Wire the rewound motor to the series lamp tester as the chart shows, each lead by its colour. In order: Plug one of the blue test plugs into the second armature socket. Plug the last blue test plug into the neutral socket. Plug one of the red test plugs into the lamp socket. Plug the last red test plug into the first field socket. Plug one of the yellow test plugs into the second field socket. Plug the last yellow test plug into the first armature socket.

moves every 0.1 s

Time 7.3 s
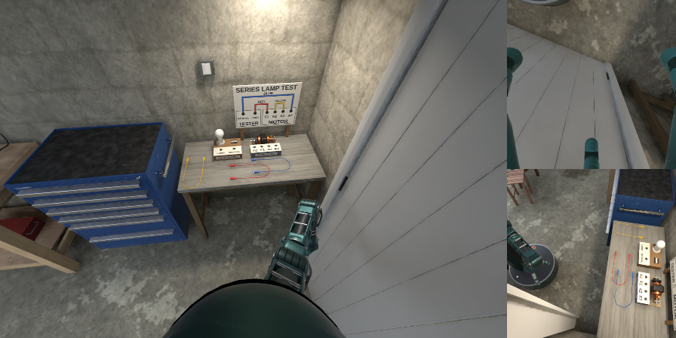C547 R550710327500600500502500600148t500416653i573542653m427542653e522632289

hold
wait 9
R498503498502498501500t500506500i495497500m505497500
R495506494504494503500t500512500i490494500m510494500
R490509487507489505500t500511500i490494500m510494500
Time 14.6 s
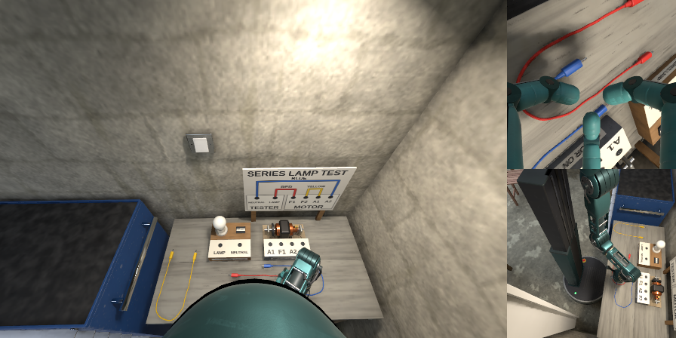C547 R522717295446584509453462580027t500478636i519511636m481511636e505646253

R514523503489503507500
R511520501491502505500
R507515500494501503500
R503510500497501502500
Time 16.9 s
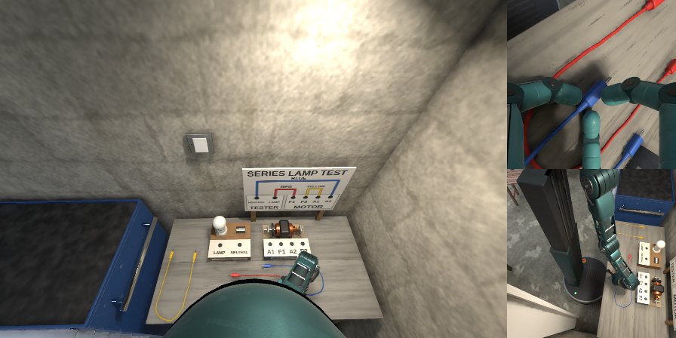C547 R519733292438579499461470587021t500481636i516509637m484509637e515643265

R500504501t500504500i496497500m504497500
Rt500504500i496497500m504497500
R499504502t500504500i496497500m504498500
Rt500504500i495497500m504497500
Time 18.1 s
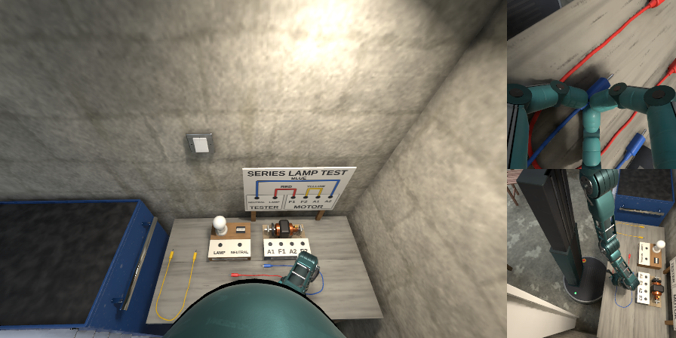C547 R520733292439579500461470587004t500487637i506503634m491505637e515643266

R499491501t500506496i495497497m508495494
R499484500i495497497m508495494
R500481500t500504498i497498499m506496496
R499482499m507496495
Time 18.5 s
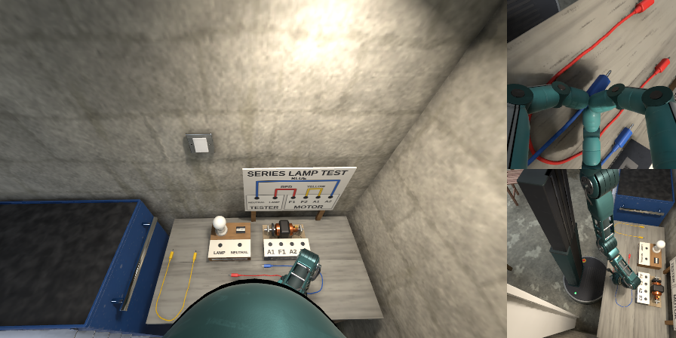C547 R519726292439579500461470587002t500488636i505503634m491505637e512644262

R500486500
R500491500m507496495
R500495500
hold
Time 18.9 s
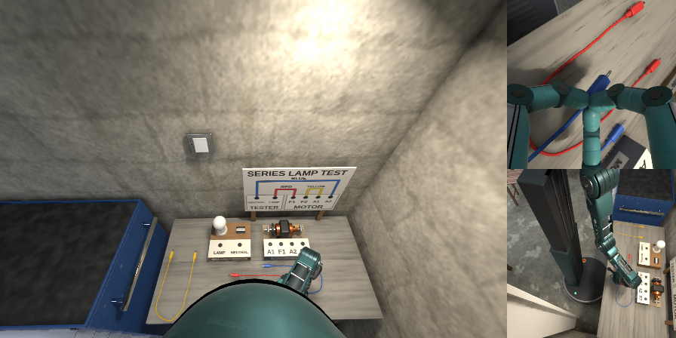C547 R519723292439579500461470587002t500488637i505503634m491505637e511645260

R500500500
hold
R500500501
R502499503502498498500
R503497507504496495500
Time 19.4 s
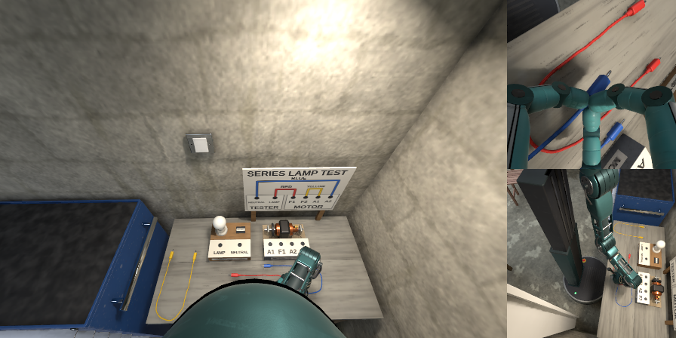C547 R520723293440580500458469585002t500488637i505503634m491505637e510645260

R505494512507492490500
R508492516510489486500
R510490519513487482500
R510489522514485480500t500505497i496498498
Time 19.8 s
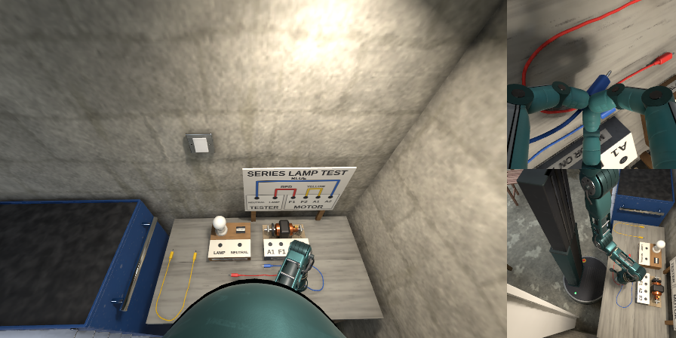C547 R524719300459591505438468572002t500488637i505503634m491505637e506646255

R511488523515485480500i495497497m508495494
R511487523516485480500t500506496m509495493
R511487522516484480500i494497496
R510486522516484480500
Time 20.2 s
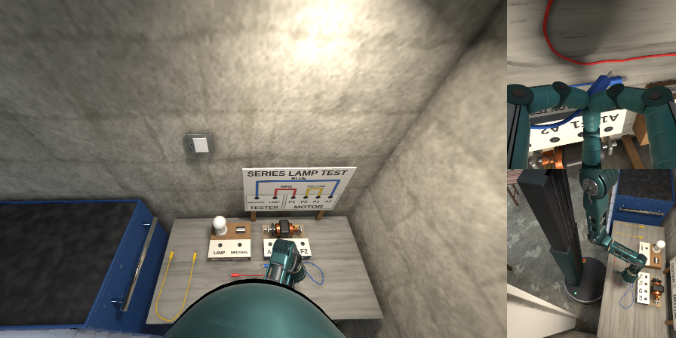C547 R530714310485597519415477548002t500488637i505503635m491505637e500647248

R510486522516485480500
R510487521516485480500
R510488521515484480500
R510489522515484480500
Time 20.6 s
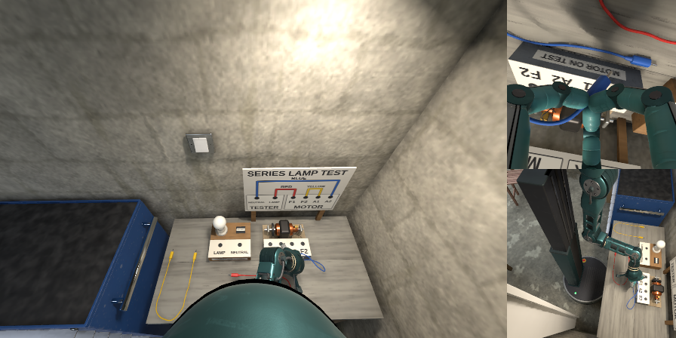C547 R535708320506592539403496524002t500488637i505503634m491505637e498647239

R511490523516484481500
R511493523515483482500
R511496524514484483500
R509501522512485484500
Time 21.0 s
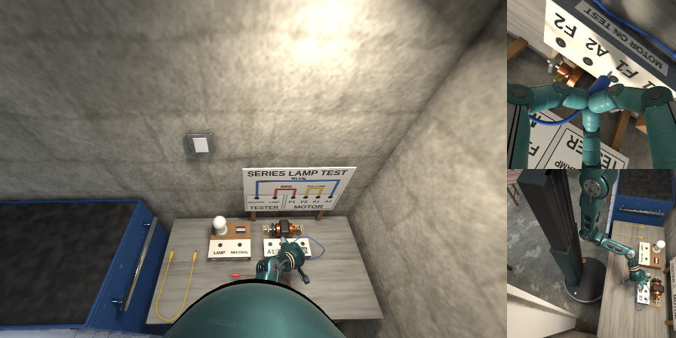C547 R539705331517579559402519502002t500488637i505503634m491505637e497646235

R507506518509488488500
R505509513506492493500
R503509507504496497500i495497497m508495494
R501507502t500505497i496498498m507496495
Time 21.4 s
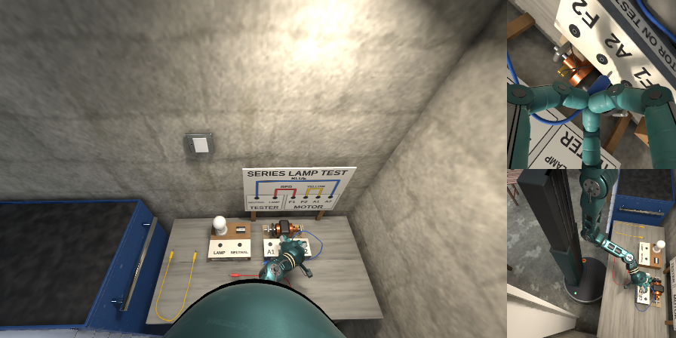C547 R541708336517572567404529493002t500488637i505503635m491505637e497646237

R500503500
hold
hold
hold
hold
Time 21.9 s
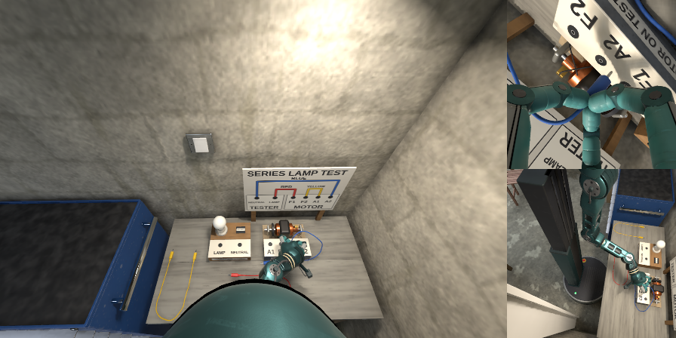C547 R541709336517572567404529493002t500489637i505503635m491505637e497646237

R504501504501499498500
R507502508501499497500
R509505510501499497500
R508507509502498498500
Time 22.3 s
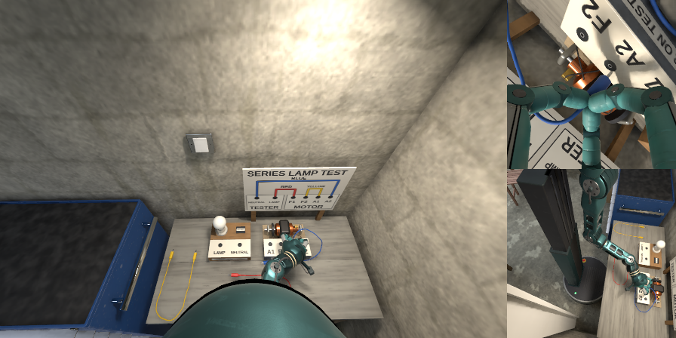C547 R544710339519570569406532492002t500489637i505503635m491505637e498647241

R505506506
R501505502
R500503501
R499503501
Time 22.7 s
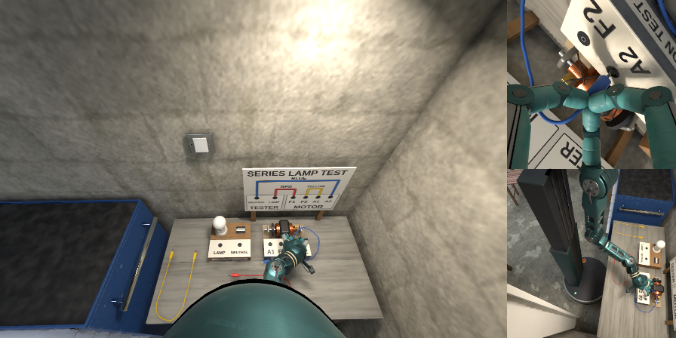C547 R545712340518570570406533492002t500489637i505503635m491505637e499647243

R500503500
R500504500
hold
R500502499m508495494
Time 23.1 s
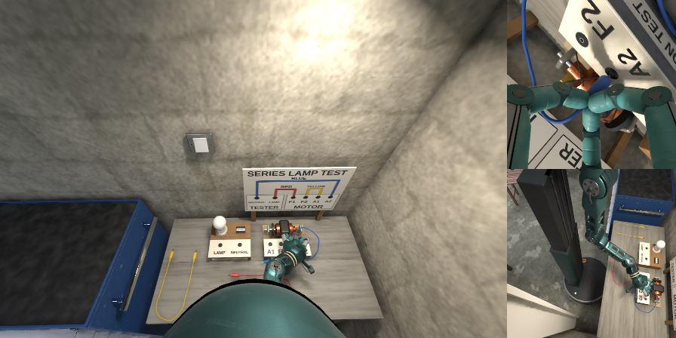C547 R545713341518569570406533492002t500489637i505503635m491505637e499647244

R500502499t500506496i495497497m509495494
Ri494497496m510494493
Rt500507495
R500502500499500500500t500508494i492496494m512493491
R501503500496500500500t500512491i488493490m516491486
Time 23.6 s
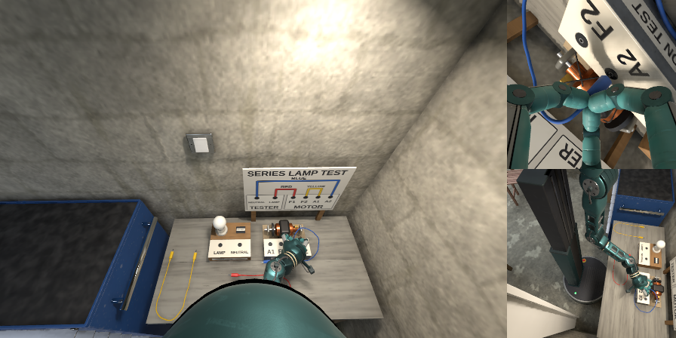C547 R545713341518570570406533492001t500489637i505503635m491505638e499647244

R500504499493500501500i487493489m517490485
R500505499491500502500
R500506499490500503500
R500507499489500503500
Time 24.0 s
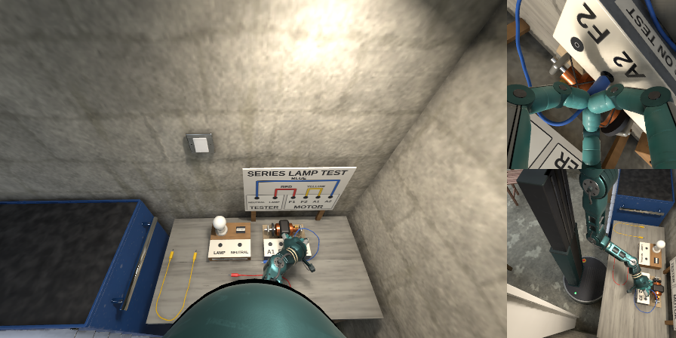C547 R545714341516577562405529488001t500489637i504503634m491505637e500647246

R500509498490500502500
R499511498493500502500
R499511498
R500510498
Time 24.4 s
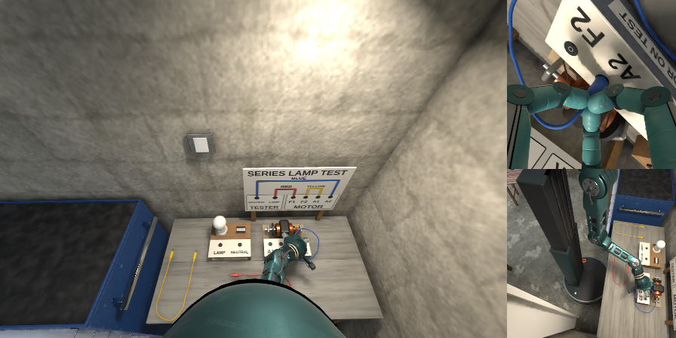C547 R545716341514582555405526486001t500489637i504503634m491505637e501647249

R500510498498500500500
R500504498
R500499499i488493491
R500498500t500507493i494496494m511493489
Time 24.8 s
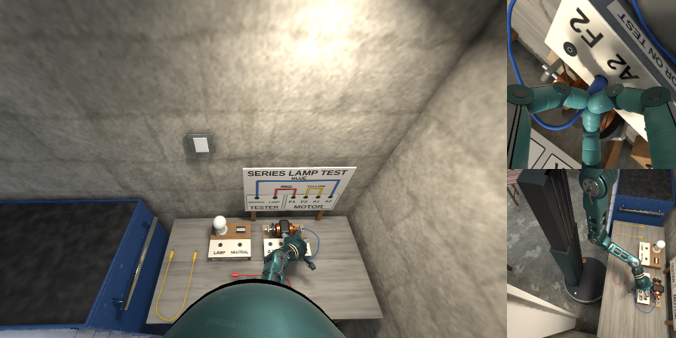C547 R545715340514583554405526485001t500489637i504502634m491505638e501647248

Rt500497497i506503500m500500496
Rt500490500i514508502m491505499
Rt500489502i514508503m489506500
Rt500492501
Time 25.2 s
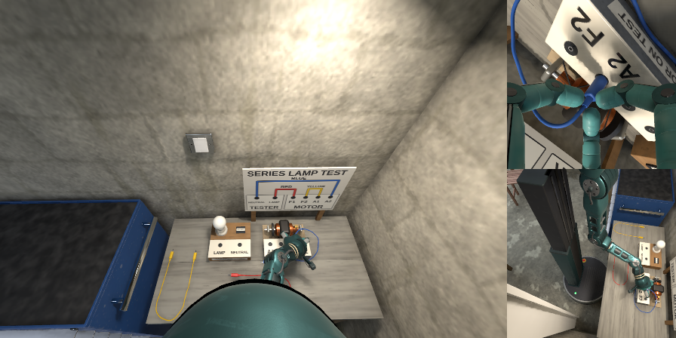C547 R545715340514583554405526485019t500481637i515508636m485509636e501647248

Rt500497500m496502501
hold
R500497499t500495500i505503500m496503500
R499492495i505503500
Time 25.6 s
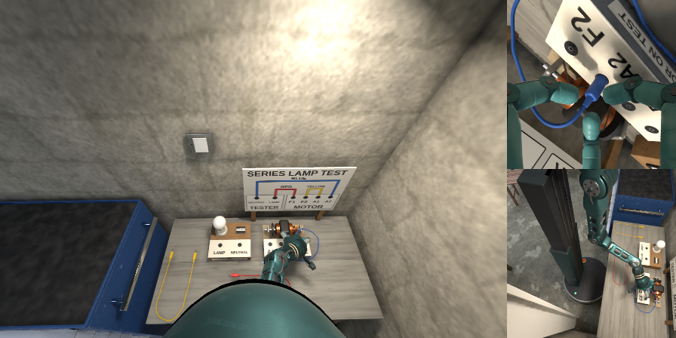C547 R545715339514583554405526485029t500476637i520511637m480512637e500647247

R497486490500501500500
R494480486499501501500
R489476483496504503500
R483477481493507506500
